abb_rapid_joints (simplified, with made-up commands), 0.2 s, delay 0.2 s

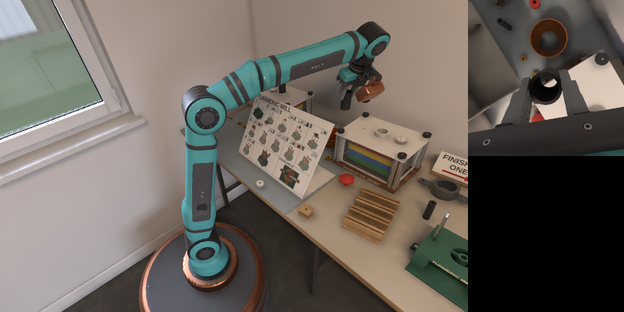R joints 15 9 78 20 93 91, 743 -103 286, 9 34 -94, 97 -26 0, 34. Base. Camera -32 -697 754, 33 73 -60, 85 -51 -15
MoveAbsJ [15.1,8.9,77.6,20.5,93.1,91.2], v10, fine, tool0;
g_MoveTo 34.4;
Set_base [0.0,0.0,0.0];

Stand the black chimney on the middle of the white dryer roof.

MoveAbsJ [23.1,15.6,70.8,20.1,95.8,83.8], v300, fine, tool0;
g_MoveTo 25.6;
Set_base [-0.1,-0.2,0.0];
